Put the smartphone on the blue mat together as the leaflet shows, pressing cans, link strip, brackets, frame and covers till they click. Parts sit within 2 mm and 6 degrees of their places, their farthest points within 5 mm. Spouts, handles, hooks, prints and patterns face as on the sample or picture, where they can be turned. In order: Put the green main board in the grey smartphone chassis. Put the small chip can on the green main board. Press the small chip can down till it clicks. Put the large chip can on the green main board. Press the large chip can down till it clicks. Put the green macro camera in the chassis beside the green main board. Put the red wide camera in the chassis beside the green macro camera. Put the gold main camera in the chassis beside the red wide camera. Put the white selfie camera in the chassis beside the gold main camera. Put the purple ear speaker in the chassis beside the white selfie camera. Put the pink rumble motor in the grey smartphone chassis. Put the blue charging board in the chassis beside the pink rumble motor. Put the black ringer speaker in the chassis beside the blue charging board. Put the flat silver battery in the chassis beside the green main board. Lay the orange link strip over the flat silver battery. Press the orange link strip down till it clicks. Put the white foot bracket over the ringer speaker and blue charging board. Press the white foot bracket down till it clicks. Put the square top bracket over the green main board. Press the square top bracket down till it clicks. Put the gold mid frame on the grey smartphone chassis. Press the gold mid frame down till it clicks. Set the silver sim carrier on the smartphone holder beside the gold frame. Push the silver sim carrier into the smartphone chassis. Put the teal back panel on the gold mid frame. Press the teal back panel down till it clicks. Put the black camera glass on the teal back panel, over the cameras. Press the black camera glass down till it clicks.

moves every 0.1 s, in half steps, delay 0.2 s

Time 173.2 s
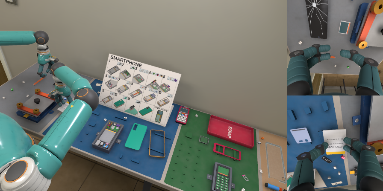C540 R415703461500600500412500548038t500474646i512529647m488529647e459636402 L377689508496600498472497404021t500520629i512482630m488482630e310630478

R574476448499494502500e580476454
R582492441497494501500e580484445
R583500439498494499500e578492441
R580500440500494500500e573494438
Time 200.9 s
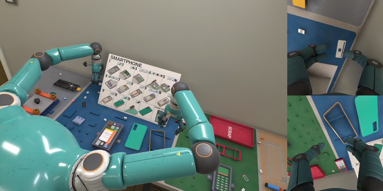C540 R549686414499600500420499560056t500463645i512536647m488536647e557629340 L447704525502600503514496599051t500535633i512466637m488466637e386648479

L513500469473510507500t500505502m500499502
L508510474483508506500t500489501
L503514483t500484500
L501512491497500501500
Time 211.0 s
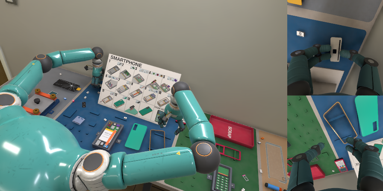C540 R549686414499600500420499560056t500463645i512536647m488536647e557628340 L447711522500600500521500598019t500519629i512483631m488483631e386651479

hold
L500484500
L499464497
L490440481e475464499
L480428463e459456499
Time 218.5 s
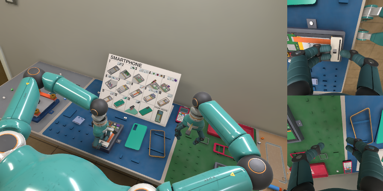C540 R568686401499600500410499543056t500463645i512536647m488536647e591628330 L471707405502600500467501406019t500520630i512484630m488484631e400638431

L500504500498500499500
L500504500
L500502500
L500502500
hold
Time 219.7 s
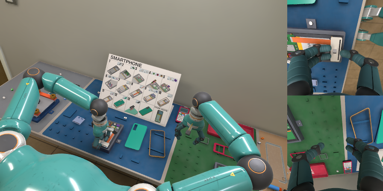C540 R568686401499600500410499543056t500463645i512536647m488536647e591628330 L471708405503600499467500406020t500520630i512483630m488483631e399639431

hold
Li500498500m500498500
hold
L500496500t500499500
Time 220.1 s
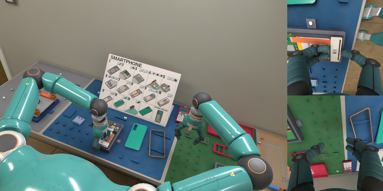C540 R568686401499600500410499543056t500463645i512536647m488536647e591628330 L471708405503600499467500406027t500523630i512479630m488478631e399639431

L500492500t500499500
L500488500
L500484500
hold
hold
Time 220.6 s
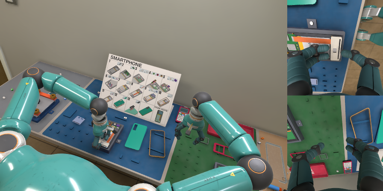C540 R568686401499600500410499543056t500463645i512536647m488536647e591628330 L471706405503600499467500406027t500523630i512479630m488478631e399637430

L500500500
hold
L499500497
L497500489496502502500
L494500478490502506500
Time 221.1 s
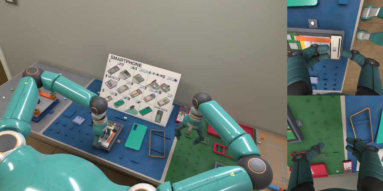C540 R568686401499600500410499543056t500463645i512536647m488536647e591628330 L471705405503600499467500406027t500522630i512479630m488478631e399637430

L493504473485500510500
L492510470485500510500
L493514480492502507500
L498518492
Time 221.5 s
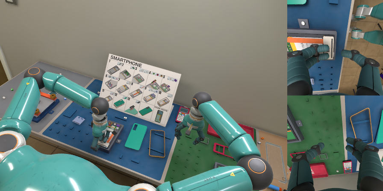C540 R568686401499600500410499543056t500463645i512536647m488536647e591628330 L469706399496599489466488407027t500522630i512479630m488478631e401639431

L498518499
L498520499i500499501
L498524499
L498528496i500497503
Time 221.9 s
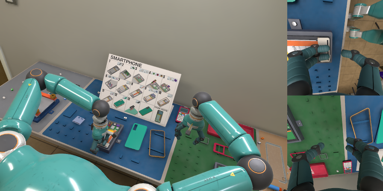C540 R568686401499600500410499543056t500463645i512536647m488536647e591628330 L469708399496599490466489407025t500522630i512480628m488480628e402640431

Li500496505m500496505
Li500495507
Li500494507m500494507
Li500493508m500493508
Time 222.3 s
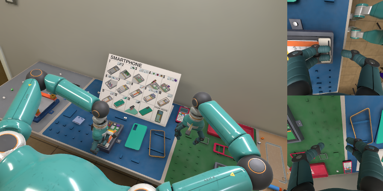C540 R568686401499600500410499543056t500463645i512536647m488536647e591628330 L469708399497600491466491406023t500522630i512482626m488482626e402640431

L496526495494500503500i500492508m500493508
Li500491509m500492509
L496530495m500491509
Li500490509e506508501
Li500489509m500490509
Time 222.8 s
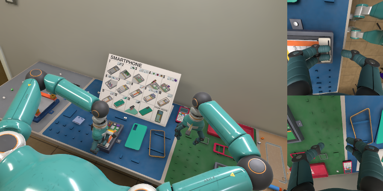C540 R568686400499600500410499543056t500463645i512536647m488536647e591628330 L469708399498600491466491406024t500522630i512482628m488482628e401640431

Li500488510m500489510
Li500487510m500488510
L498530496
L498522496i500486509m500487509
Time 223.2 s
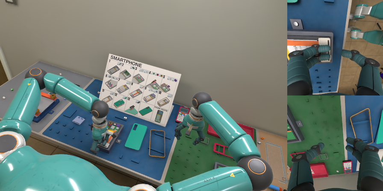C540 R568686400499600500410499543056t500463645i512536647m488536647e591628330 L469708399498600491466491406024t500522630i512481630m488481630e401639431

L497510498
L498494499i500487508m500488508
L499478502i500488506m500489506
L500472504i500491503m500492503
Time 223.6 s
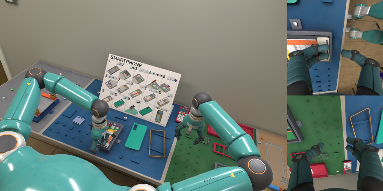C540 R568686400499600500410499543056t500463645i512536647m488536647e591628330 L469706398496599490466489407029t500522629i512476635m488476635e401638431

L502472501i500502497m500503496
L500482500i500509493m500508493
L500494500i500510494m500509494
Li500506496
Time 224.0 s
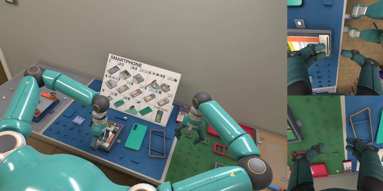C540 R568686401499600500410499543056t500463645i512536647m488536647e591628330 L469700398496599489466488407033t500523629i512472635m488473634e401635430

Li500503498m500503498
L499502502t500506500i500495499m500495499
L491502511t500509500i500492500m500492500
L481500526503502499500i500493500m500493500
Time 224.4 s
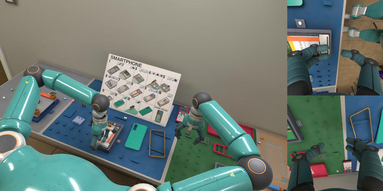C540 R568686401499600500410499543056t500463645i512536647m488536647e591628330 L469700398496599488466488407029t500523630i512477631m488477631e401635430

L464500546m500496500
L451500564505504499500
L443502576505504499500
L440502576505504499500
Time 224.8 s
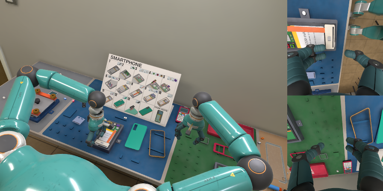C540 R568686401499600500410499543056t500463645i512536647m488536647e591628330 L462700408497600491464490407044t500531629i512470631m488471631e390636429

L440500576505504499500
L439500578505504499500
L439502578505504499500e441496475
L442502577505504499500e449492476
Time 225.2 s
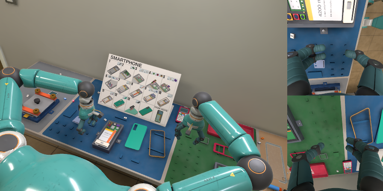C540 R568686401499600500410499543056t500463645i512536647m488536647e591628330 L447700427499600495461495408044t500531630i512470631m488470631e375636424

L443506576505504499500
L450512568505504499500
L465520545
L484524521
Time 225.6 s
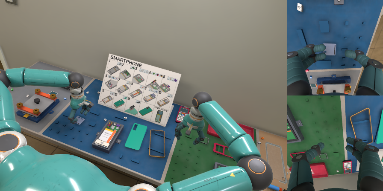C540 R568686401499600500410499543056t500463645i512536647m488536647e591628330 L436702442500600499458499409044t500531630i512470631m488470631e365636419

L497516505502500501500
hold
L500500500
hold
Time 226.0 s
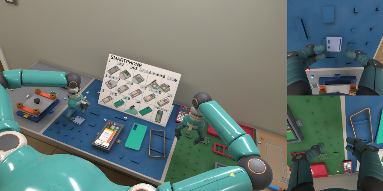C540 R568686401499600500410499543056t500463645i512536647m488536647e591628330 L434705445500600500458500409044t500531630i512470631m488470631e364638419

L500502500
L502512501
L503524502
L502534504
L502538504
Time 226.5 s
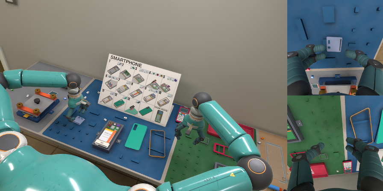C540 R568686401499600500410499543056t500463645i512536647m488536647e591628330 L434707445500600500458500409044t500531630i512470631m488470631e364639420

L502530501
L500520500
hold
hold
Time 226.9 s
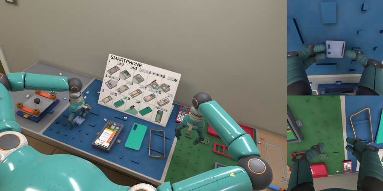C540 R568686401499600500410499543056t500463645i512536647m488536647e591628330 L434714445500600500458500409044t500531630i512470631m488470631e365642421

hold
Lt500493500i500505500m500505500
hold
Lm500505500
Lt500499499i500501500m500501500
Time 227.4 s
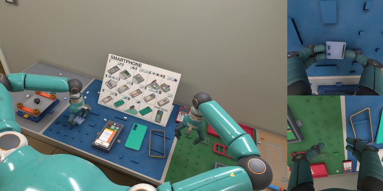C540 R568686401499600500410499543056t500463645i512536647m488536647e591628330 L435714446500600500458500409039t500528630i512472631m488472631e365642421

Lt500498498i500503499m500503499
Lt500497498
hold
L500498500m500503499
L500492500
L500484500
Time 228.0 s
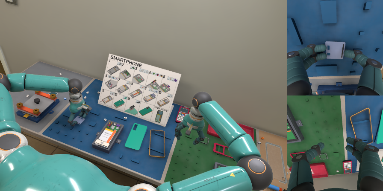C540 R568686401499600500410499543056t500463645i512536647m488536647e591628330 L435714446500600500458500409039t500529630i512472631m488473631e365642421

L500480500
L500480500
L500486500
L500494500
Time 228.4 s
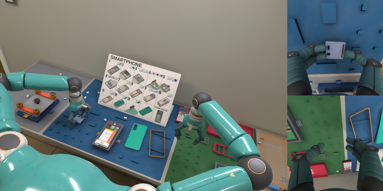C540 R568686401499600500410499543056t500463645i512536647m488536647e591628330 L434711445500600500458500409039t500529630i512472631m488473631e365640420

hold
hold
L502486501
L505470499
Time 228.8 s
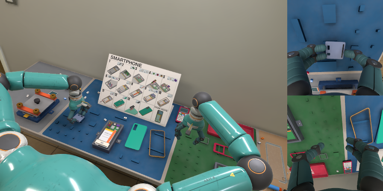C540 R568686401499600500410499543056t500463645i512536647m488536647e591628330 L434709445500600500458500409039t500529630i512472631m488473631e365640420

L530460492
L557460484500498500500e543482518
L579474479500496500500
L591490474500494500500
